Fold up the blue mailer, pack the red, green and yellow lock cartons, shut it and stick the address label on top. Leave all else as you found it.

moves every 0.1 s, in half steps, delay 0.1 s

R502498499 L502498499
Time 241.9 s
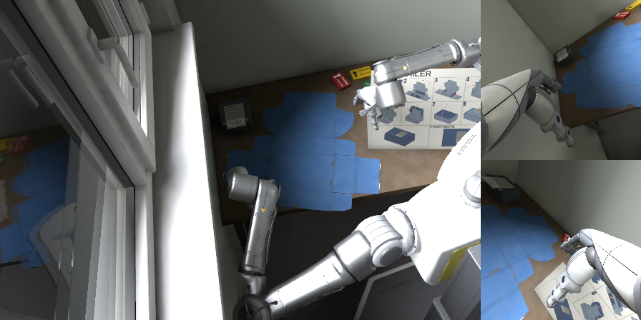C555 R555842513500600500470500595104t509490633i525612635m507613635r489613631e646785515 L451843448500600500530500405104t509510633i525388635m506387635r489387631e457830343

R503500497499500502500
R501504490494502505500
R497514476484506510500e504510501
R494522458472512516500e508514502
R492528443462518522500e511526504
R489530428450524526500e513536504
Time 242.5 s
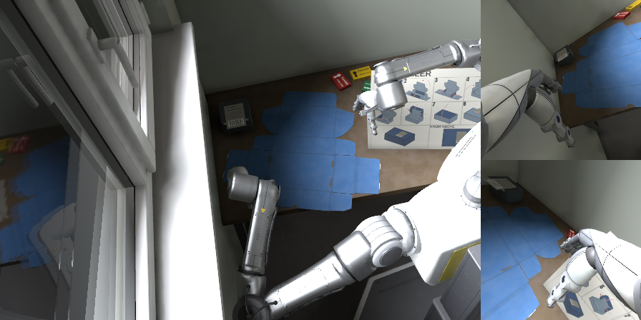C555 R554845507493599489474509596104t509490633i525612635m507613635r489613631e647787516 L451843448500600500530500405104t509510633i525388635m506387635r489387631e457830343

R487528414437532529500e520542504
R485518405424542531500e522548503
R483508399413552530500e529552503
R481492398403562524500e532556499
R481476406390572518500e534562498 Le499502504
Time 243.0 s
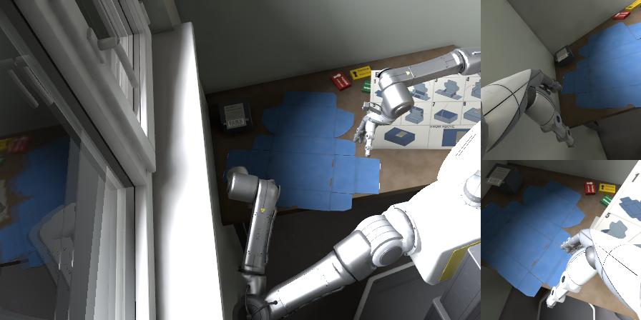C555 R548850483458572445496559580104t509490633i525612635m507613635r489613631e653797516 L451843448500600500530500405104t509510633i525388635m506387635r489387631e457830343

R479460425380580509500e539564495
R481454446370584500500e542572492
R482440471364584494500e548572488
R491424495359582496500e560578481
R503408524357578502500e575584473
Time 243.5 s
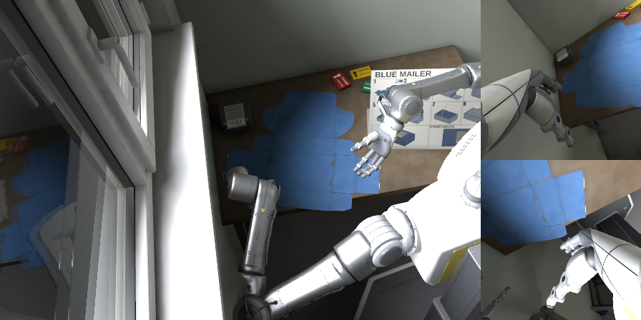C555 R539835466408500461516592463104t509490633i525612635m506613635r489613631e666816514 L451843448501600500530500405104t509510633i525388635m506387635r489387631e457830343

R518412556358576505500e582584465
R532438585360574501500e587588456
R546472602361572497500e582582450
R556508605366568494500
R562540597375564491500
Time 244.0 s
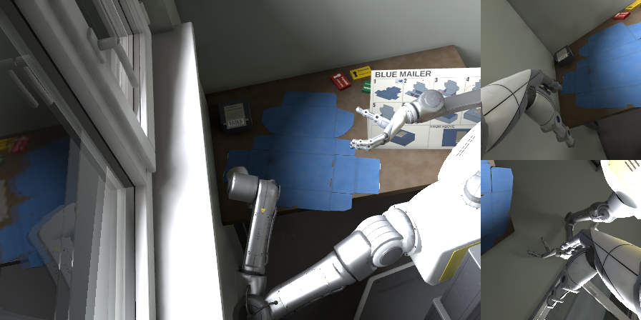C555 R544819485405498532468503405104t509490633i525612635m506613635r489613631e683830507 L451843448501600500530500405104t509510633i525388635m506387635r489387631e457830343

R568562584385558487500
R572576566397554487500e558546447
R571582547410548487500
R566580529423542487500
R558572516436536489500
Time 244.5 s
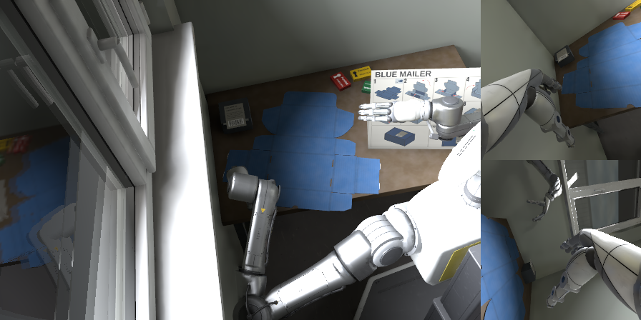C555 R562837506432555548428438468104t509490633i525612635m506613635r489613631e700842494 L451843448500600500530500405104t509510633i525388635m506387635r489387631e457830343

R548558506451528489500
R537542501465520491500e519512481
R523526499479512494500
R511510497490506497500
hold
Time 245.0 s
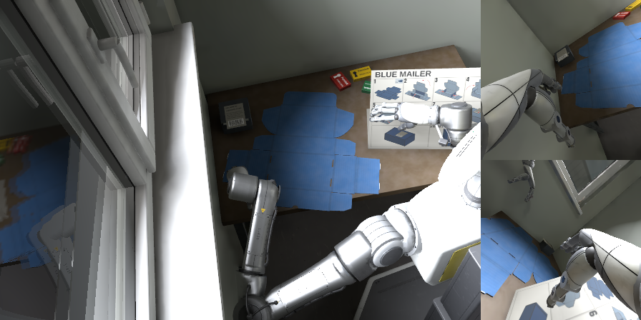C555 R574852508447577534421440511104t509490633i525612635m506613635r489613631e707845487 L451843448500600500530500405104t509510633i525388635m506387635r489387631e457830344

hold
R501498498
hold
R494496506502498501500t500502501i500497501m500497500r500497500 L500506506504500499500t500497501i500503501m500503500r500503500
R475486528500494500500t501506501i500494501m500494500r500494500 L491532529513502498500t501494501i500506501m500506500r500506500
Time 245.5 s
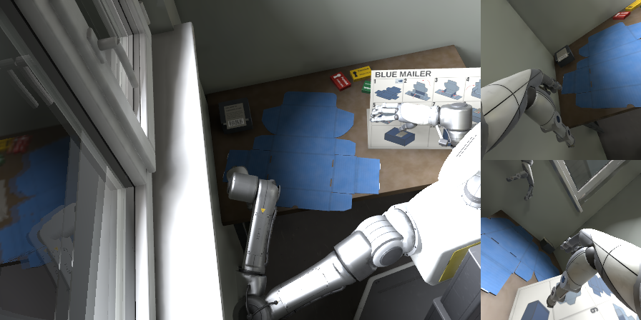C555 R574852508447578534420441513104t509490633i525612635m506613635r489613631e707845487 L451843448500600500530500405104t509510633i525388635m506387635r489387631e457830344

R453488530498492501500t501509500i500491500m500491500r500491500 L490552553520502498500t501491500i500509500m500509500r500509500
R436508503492500500500t502510500i500490499m500490500r500490500 L499556571520500498500t502490500i500510500m500510500r500510500
R438526479488512498500t502510500i500491499m500489500r500489500 L513548579519500500500t502491499i500509499m500511500r500511500
R453530477486522498500t502510500i500491500m500489500r500489500 L520538584516500501500t502491500i500510500m500511500r500511500
R473528492488522498500t502510500i500490500m500489500r500489500 L524528587515498500500t502490500i500510500m500511500r500511500
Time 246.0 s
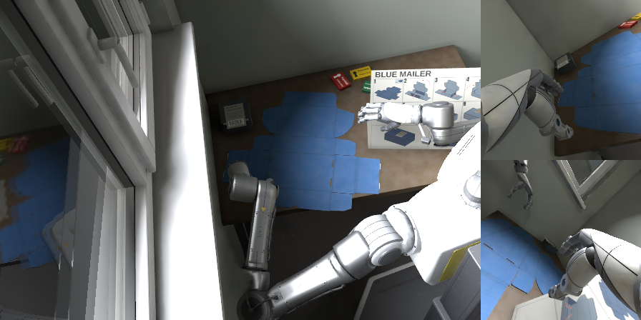C555 R559856509450581530421443521075t511506634i525596635m506596635r489596631e690852493 L451856468502599516530515406074t511494634i525404635m506404635r489404631e459844353

R488518505490518497500t502511500i500489500m500489500r500490500 L522518591515498500500t502489500i500510500m500511500r500511500
R499508510494512498500t502511500i500489500m500489500r500490500 L518510585515498500500t502489500i500510500m500511500r500511500
R503502505t502511500i500489500m500489500r500489500 L512502564513498500500t502489500i500511500m500511500r500510500
Rt501509500i500494500m500495500r500494500 L507496540t501491501i500511500m500511500r500510500
R503498497500500500500t500502500i500495500m500495500r500495500 L504494516t501491501i500511500m500510500r500510500
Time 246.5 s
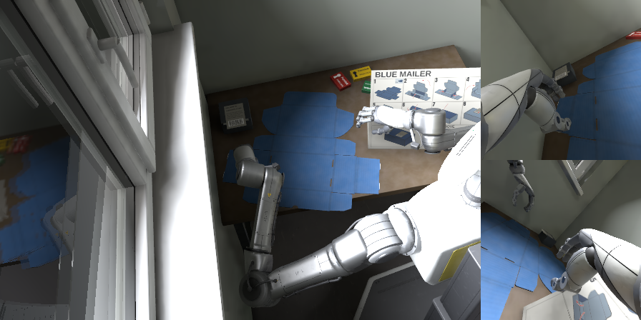C555 R557859511454583530422445531044t514521634i525581635m506580635r489581631e685856492 L454859486503597525531523408044t514479634i525419636m506420635r489419631e460851367

Rt500502500i500496500m500496500r500496500 Lt501492500i500505500m500505500r500505500
Rt500499500i500499500m500499500r500497500 L502498499t501497500i500504500m500503500r500504500
Rt501511498i500495499m500498499 Lt500499500
Rt500501500i500499500m500499500 Lt500494498i500505499m500503499
Rt500503500i500498500m500498500 Lt500499500i500501500m500501500
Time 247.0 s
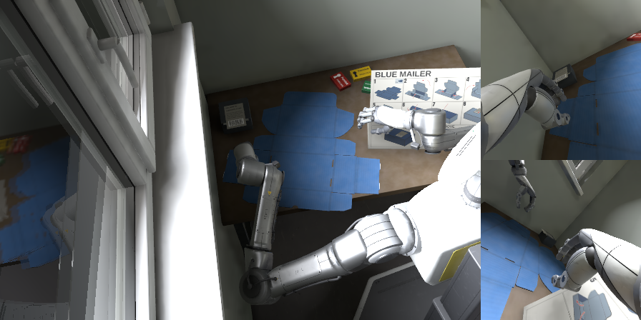C555 R558859511454583530422446531031t515528633i525574635m506576635r489577631e685856492 L454859487502597526531524408026t515471634i525429635m506428635r489428631e460852370

R502496499t500510498i499493499m500496499 L505496497t500499500
Rt500499500i500501500m500501500 Li500498500
Rt499496501m500501501 Li500499500
Rm500502501
hold
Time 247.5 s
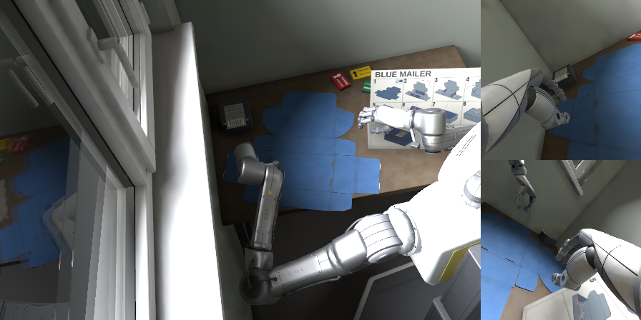C555 R558858511454583530422446531034t514526634i525576635m506576636r489577631e685856493 L454859487502597526531524408026t515470634i525428635m506428635r489428631e460852370

L502496499
B493501502
B479503507
B463505512
B452506516
B447507517
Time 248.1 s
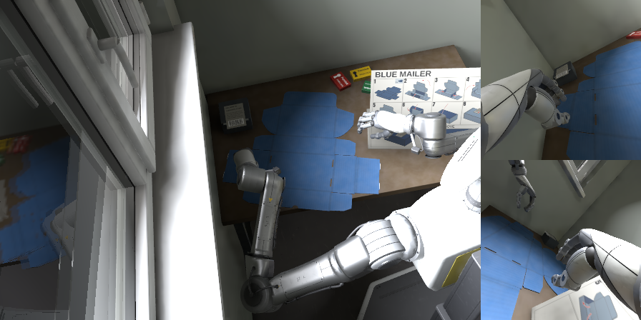C555 R556859503453584529422446530035t514525634i525576635m506576635r489577631e684856486 L454859478502597525533523408026t515470634i525428635m506428635r489428631e461852359

B450507516
B459506513
B474503509
hold
hold
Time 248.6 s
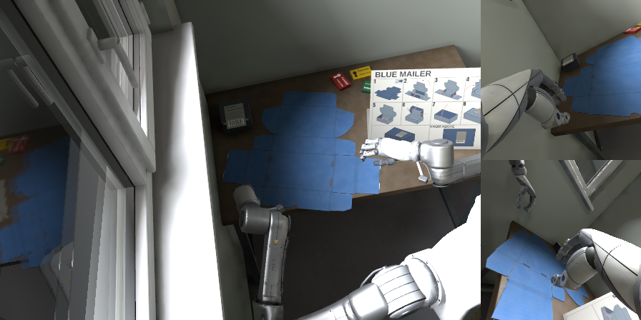C555 R555858475452583527420445526035t514525634i525576635m506576635r489577631e683856467 L453858445501596526538524411026t515470634i525428635m506428635r489428631e467852329

R503502505
hold
L503494490502500501500
hold
hold
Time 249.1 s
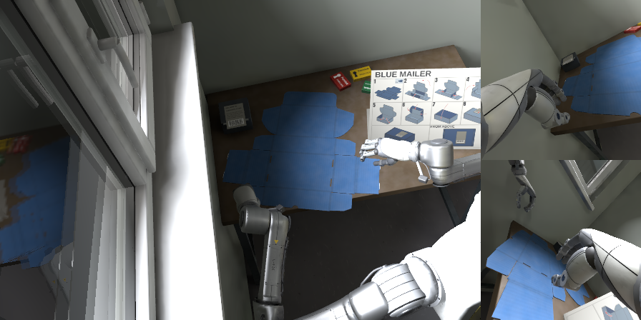C555 R555858476452583527420445526035t514525634i525576635m506576635r489577631e683856467 L453859446501597526538524411026t515470634i525428635m506428635r489428631e467852329

hold
R489510522496512499500 L495506542501512509500
R476522543494526498500 L491514585505522518500
R468530557492532498500 L486518607506528523500
R470532558490532497500 L488518607508528521500
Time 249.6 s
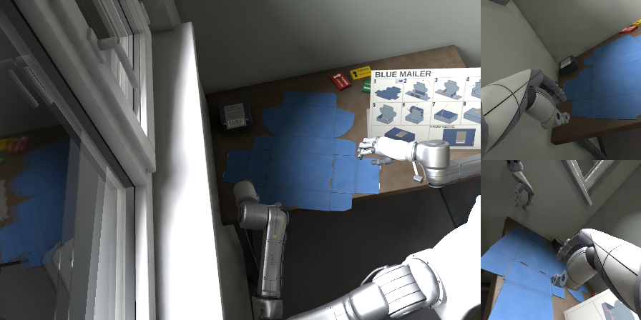C555 R552861481455584529422447534035t514525634i525576635m506576635r489577631e678859467 L452860454497596528529527408025t515470634i525428635m506429635r489428631e466852335

R475530555491532495500 L490516606511528520500
R479530556491532495500e442514497 L493516605511526518500
R484528558491532495500e450508499 L494516607512524516500
R494524559491530495500 L494516607513522512500
R506522561491530495500 L496516608517518507500
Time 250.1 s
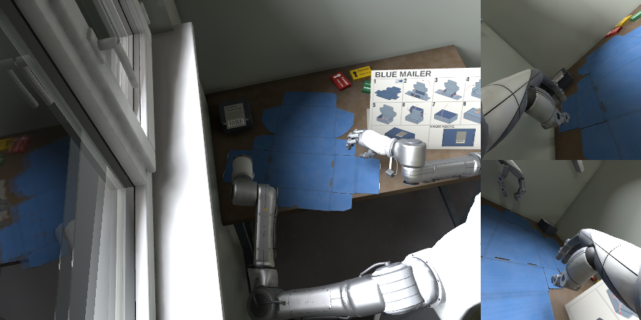C555 R546870498469589532435455562035t514525634i525576635m506576635r489577631e662864465 L448866486489592537499537407025t515470634i525428635m506429635r489428631e466850362

R516520557491530495500 L497514606520512504500
R517512545493524496500 L497514606521506498500
R516506530495516496500 L495516605521500494500
R510500516 L495516605522492488500
L494514601523486486500
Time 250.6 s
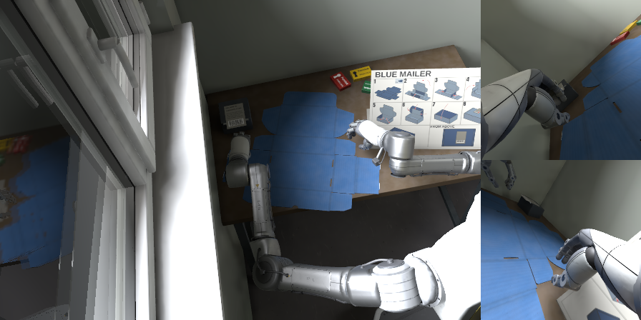C555 R549875509478593531447462576035t514525634i525576635m506576635r489577631e657864465 L446871512492586551492550414025t515470634i525428635m506429635r489428631e472850381

R502498499 L495512578519486487500
R503498497 L497508551511488491500
L499502523507492496500
L502498507
hold
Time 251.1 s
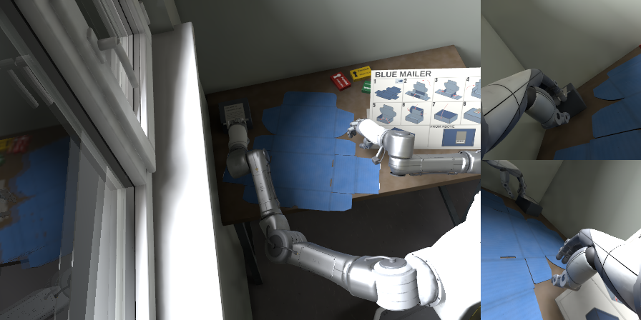C555 R549875510479593531448463577035t514525634i525576635m506576635r489577631e657864465 L445874530495579561506561421025t515470634i525428635m506429635r489428631e481849398

L504496499500500500500
hold
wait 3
L503494497
hold
hold
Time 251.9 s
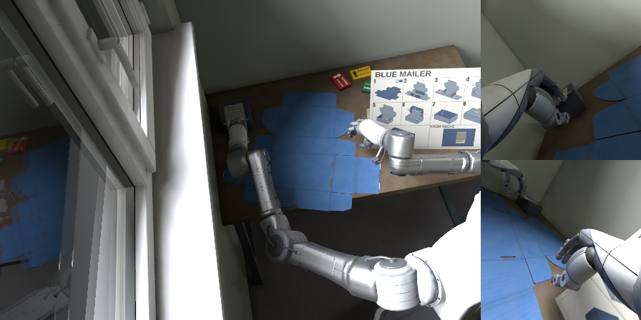C555 R549875510479593531448463577035t514525634i525576635m506576635r489577631e657864465 L445874531495579561506561421025t515470634i525428635m506429635r489428631e481849399

hold
R502516501 L503510490t501497500i500504500m500504500r500503500
R502536501 L503524484i500502500m500501500r500505500
R500544500e504514489 L504540489t501486497i499507498m500504499
R502542501e503512490 L505548497t500499500i500502500m500502500r500502500
R502534499e501510490 L504544499t500496499i500503499m500502499
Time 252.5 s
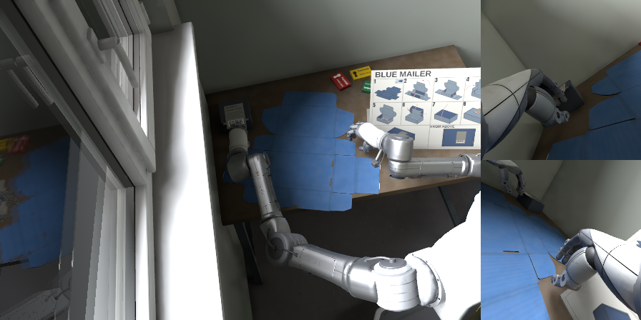C555 R549881510479593531448463577035t514525634i525576635m506576635r489577631e658867463 L444879529495579561506562421017t516465634i525432635m506431635r489432631e481851397

R502524494 L504532495t501488496i499508498m500505498
R502510480 L505514478t499502500i500499500m501500500
R504506466 L505504462t500496499i500502500m500502500
R505504458t499495501 L505498456t498509503i501495502m500498502
R505502456t499493501 L507496456m500499501
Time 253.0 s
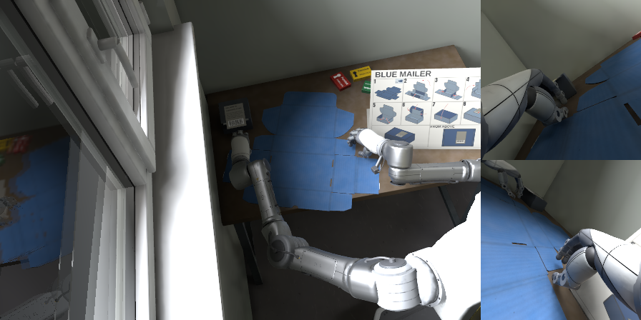C555 R549886507479593531448462576030t515530633i525576635m506576635r489577631e659870460 L445887525495579561506561421009t517460632i524436634m507434634r489432631e481854394

R505502456t499492501 L509496457t499507502
R503504455t499492501e499512489 L507500456t499508502
R503504455t498491501e499510489 L505502456t498508502
R505504458t498490502 L504502459t498509502
R503504471 L504502474t498510502
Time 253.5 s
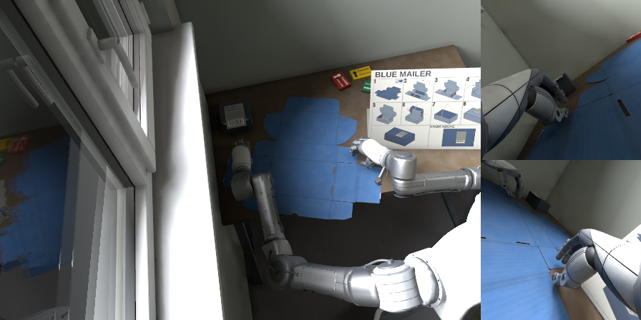C555 R550886495479593531448462576031t515529633i525576635m506576635r489577631e659874456 L446886513495579561506562422011t517461633i525433635m507433635r489432631e480862380

Rt498489502 Lt498510502
R502504499t498488501 L504504499t498511502
Lt498511502
R502500499t498487501 L504500501t498514502i500498500m500498500r500499500
R503478503t498487501 L505476504t497518502i500495500m500495500r500495500
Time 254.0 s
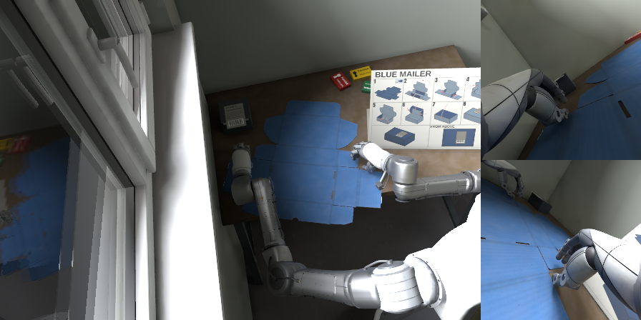C555 R550886493479593531448462576032t515528634i525576635m506576635r489577631e659874455 L446886511495579562506562422012t517462633i525433635m507433635r489432631e480862378

R504452507498500501500t498488501 L508454509499498498500t497519502
R507434517492496506500t500498500 L522450515497488491500
R509434526484494512500t501507500e511468533 L537460522495478482500t501496499
R505446533478494516500t501509500e513468531 L535474523494472477500t502491499
R500458535476494518500 L525480522493470477500
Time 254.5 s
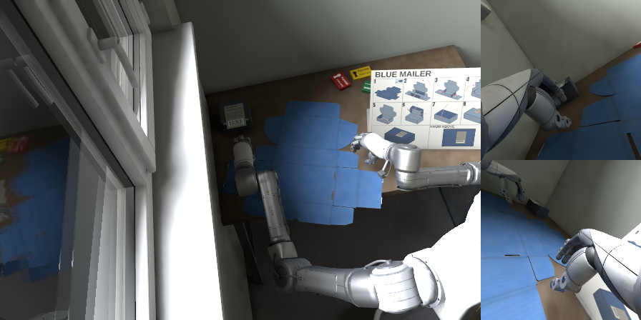C555 R551875496474593525447465578041t513518635i525576635m506576635r489577631e659870460 L450877514496581559517559421035t514479635i525429635m507428635r489428631e485866383

R501458536476496516500t501503499 L511488518493470475500
R508458536478498516500 L503490518494472473500t500498500
R512462529483500514500 L494494513494474473500
R513470519488500507500 L487496509494474473500
R508482507 L482496503494476471500
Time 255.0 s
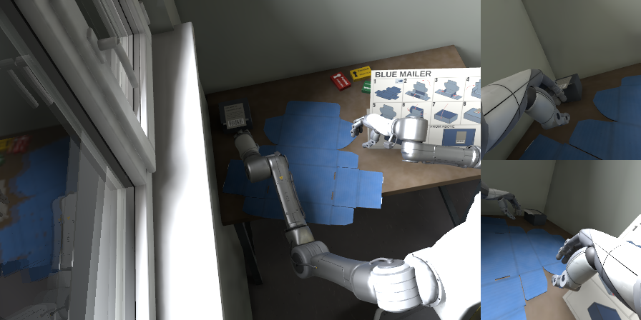C555 R551864505461592504449474582035t514525634i525576635m506576635r489577631e662863466 L452875519502584554549546426026t515471634i525428635m507428635r489428631e498869396

R504494501499500502500 L484490497493480469500
L493484488494482467500
L503474482494486467500
L515470479494492473500
L520472483495496484500
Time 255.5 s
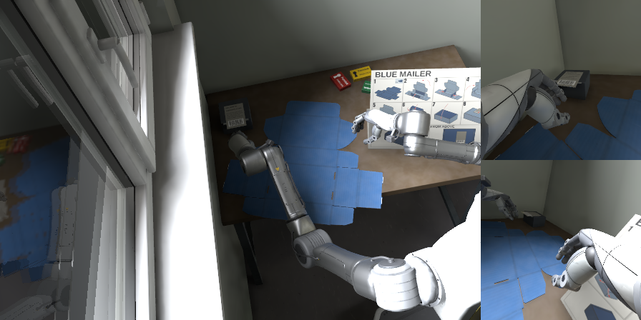C555 R552862506459591502449476583035t514525634i525576635m506576635r489577631e663862466 L449872517518584551572524435026t515471634i525428635m507428635r489428631e501865403

R502498499 L516482490496498493500
L507492496499500498500
hold
hold
L501498498
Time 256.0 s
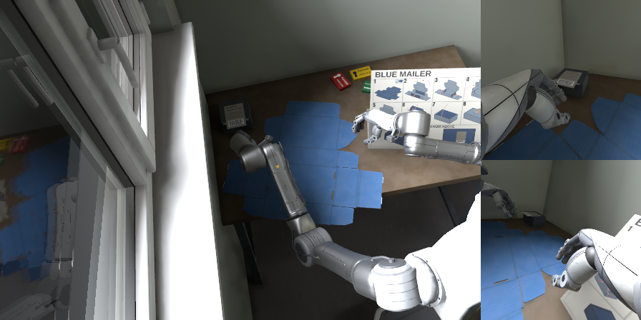C555 R552862506459591502449476583035t514525634i525576635m506576635r489577631e663862466 L452869515524584549575516436026t515470634i525428635m507428635r489428631e501865404

hold
L500498500
hold
hold
L501498498
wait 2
B496501499
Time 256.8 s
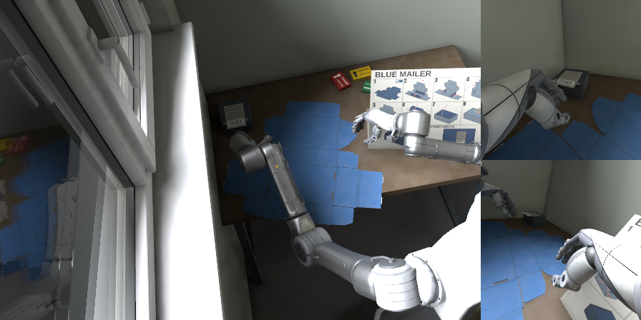C555 R552862506459591502449476583035t514525634i525576635m506576635r489577631e663862466 L452869515524584549575516436026t515470634i525428635m507428635r489428631e501864404

B484504497
B469509495
B456513493
B450514491
B452513491
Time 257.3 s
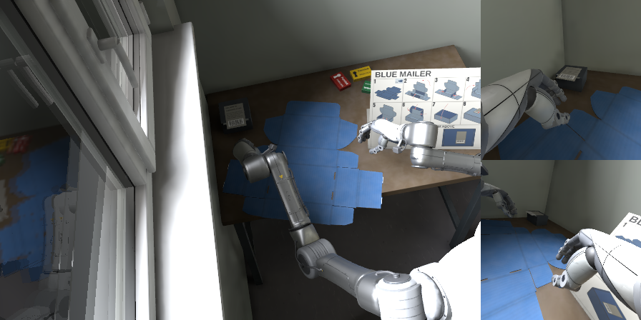C555 R557862489459591503451475584035t514525634i525576635m506576635r489577631e667862448 L457868500525584549573516434026t515470634i525428635m507428635r489428631e504865388

B461511493
B476507496
hold
hold
hold
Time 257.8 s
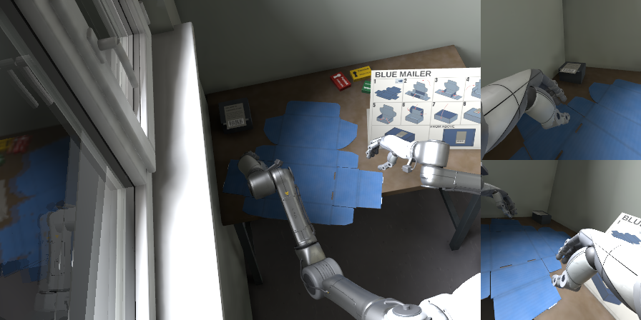C555 R560862478459591504452475584035t514525634i525576635m506576635r489577631e670862435 L460869491526584548573516433026t515470634i525428635m507428635r489428631e505864379

R504496495
R503492490500500500500
hold
hold
hold
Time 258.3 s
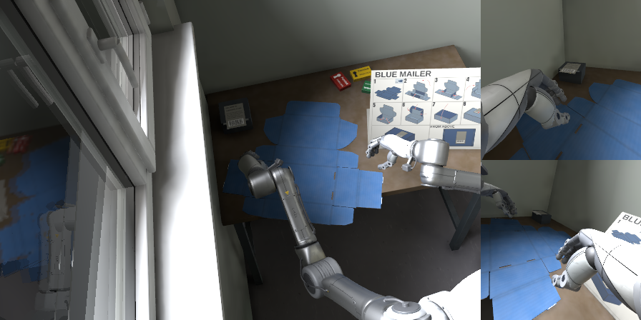C555 R560862478460591503452476585035t514525634i525576635m506576635r489577631e670862436 L460869491526584548573516433026t515470634i525428635m507428635r489428631e505865378

hold
hold
R499482518488508505500 L480514492513510500500
R495464542475516507500 L460530488527518500500
R492450554470518510500 L457532476533520502500
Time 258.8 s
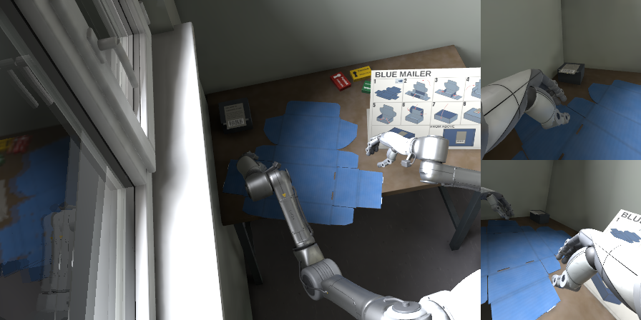C555 R560860481458591499456480588035t514525634i525576635m506576635r489577631e669862436 L458871491528581551569520431026t515470634i525428635m507428635r489428631e504865377

R493440556470518510500 L471522466535518502500
R497432558470520510500 L488510452536518505500
R498424560472520510500 L503502442536518507500
R500422563472518510500 L516496434535516509500
R501420563469518511500 L529492427532516510500
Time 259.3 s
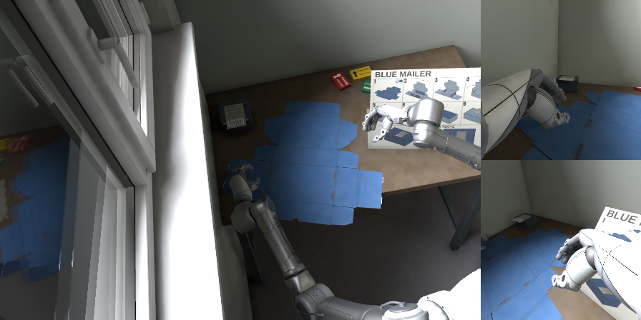C555 R557841498447583480474506596035t514525634i525576635m506576635r489577631e656847446 L454874479535562570555548431026t515470634i525428635m507428635r489428631e499875356

R508420563469518511500 L539490420532518512500
R515422561472516510500 L549486417533518514500
R522430557472516510500 L554486414533518514500e519536418
R528440552472516510500 L558488415533518516500e529534427
R527458540477514507500 L557494417530518520500e536530438
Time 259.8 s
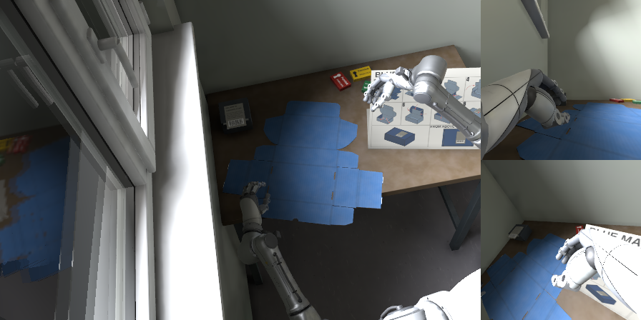C555 R559824512437571468485529594035t514525634i525576635m506576635r489577631e650832452 L464871461538547580539570440026t515470634i525428635m507428635r489428631e501883336

R521476525484510504500 L556500421529516521500e541526450
R514490510493504502500 L550510425526518523500e541524462
L546520433526518525500e537520476
L536532444523518526500e530514490
L525542453523518528500
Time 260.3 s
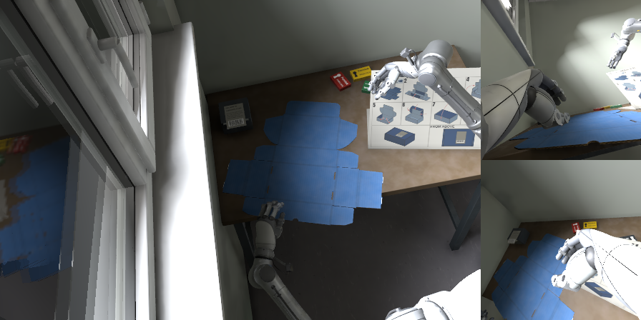C555 R563819517433565464489539592035t514525634i525576635m506576635r489577631e649825454 L477874442540536584514589456026t515470634i525428635m507428635r489428631e511891322

L513558466520518529500
L501568477518516529500
L495560490514514523500
R502498499 L492544498507510517500
L496522499503506509500
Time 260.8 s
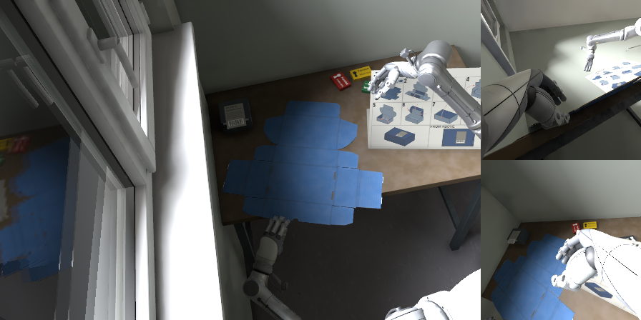C555 R562819517433566465489538592035t514525634i525576635m506576635r489577631e649825454 L478890436543532585487595471026t515470634i525428635m507428635r489428631e512890327

L501506498
hold
hold
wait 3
L502498501
hold
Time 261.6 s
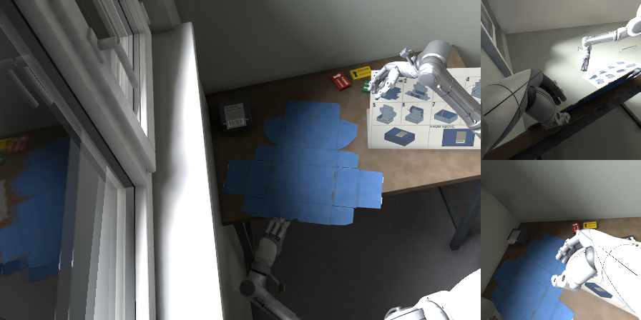C555 R563819517433566465489538592035t514525634i525576635m506576635r489577631e649825454 L477891436543532584485595471026t515470634i525428635m507428635r489428631e511890328

hold
hold
L511498526
L518498551
L518496558
L514498544
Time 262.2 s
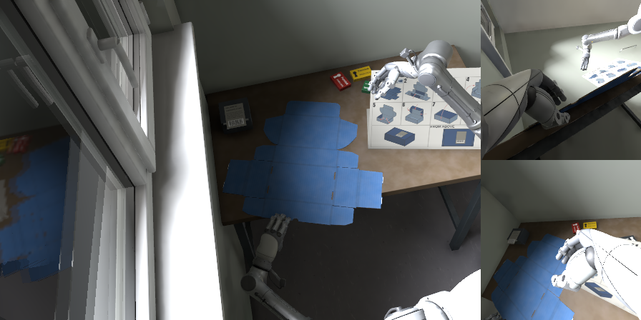C555 R563819517433566465489538592035t514525634i525576635m506576635r489577631e649825454 L479891441543532584485595472026t515470634i525428635m507428635r489428631e511889332

L509498524
hold
hold
hold
Lt500498500i500502500m500502500r500502500
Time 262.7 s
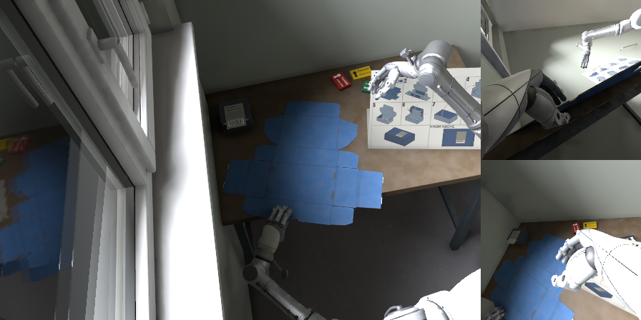C555 R563819517433566465489538592035t514525634i525576635m506576635r489577631e649825454 L481891447543532584485595471026t515470634i525428635m507428635r489428631e511889337

Lt501495500i500505500m500505500r500505500
Lt501495500i500505500m500505500r500505500
Lt501495500i500505500m500506500r500505500
Lt501495500i500505500m500506500r500505500
Lt501496500i500505500m500506500r500505500
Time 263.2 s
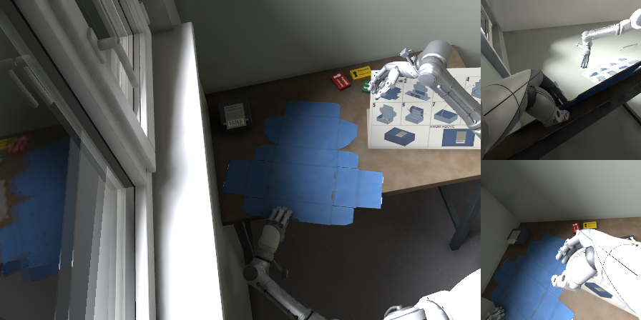C555 R563819517433566465489538592035t514525634i525576635m506576635r489577631e649825454 L481891447543532584485595471014t516465634i525434636m507435636r489434631e511889337

Lt501496500i500506500m500506500r500505500
Lt501496500i500506500m500506500r500505500
Lt501496500i500506500m500501499r500505500
Lt501496500i500501499r500505500
L503498497498498499500t500499500i499503499m500503499r500505500
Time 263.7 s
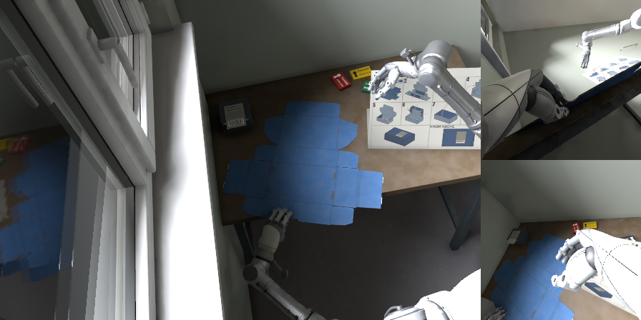C555 R563819517433566465489538592035t514525634i525576635m506576635r489577631e649825454 L481891447543532584485595472002t517459635i525441637m507440636r489442632e511889337

L515496479496492501500t501487495i498510496m499507498r500502499
L529494461491484501500t503475489i497517493m499510496r500505498
L540490452484482504500t504467483i496520491m499511495r500506497
L543486455480482502500t504468484
L545484462474480502500t504469484e532514416
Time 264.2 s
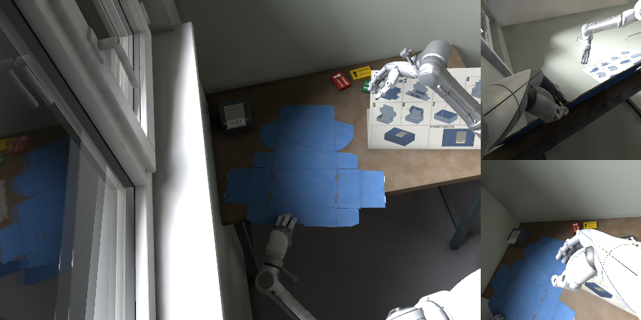C555 R563819517433566464489538592035t514525634i525576635m506576635r489577631e649825454 L486889440534540585487592462000t517457634i526443635m506442635r489444631e519893326

L545482468470480501500t503469484
L543478476468484501500t503468484
L540476485467486498500t503468484
L538476491467488498500t503468484
L537478497465488498500t503468484
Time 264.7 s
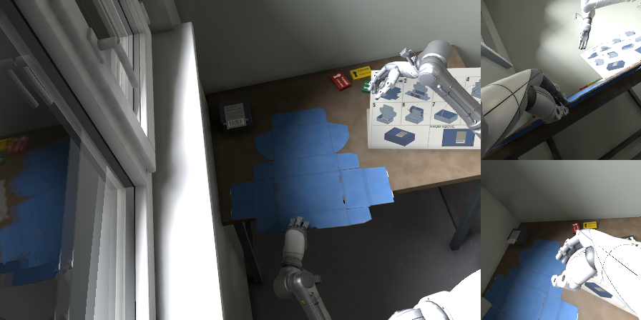C555 R563819517433566464489538592035t514525634i525576635m506576635r489577631e649825454 L496885434521562576495578438000t517458634i526444635m506442635r489444631e525895308

L534480500463490499500t503468484
L532480506463492499500t503468484
L528480511463496497500t503468484
L527482515464498495500t503468485
L526484518463500497500t503468485e473490573
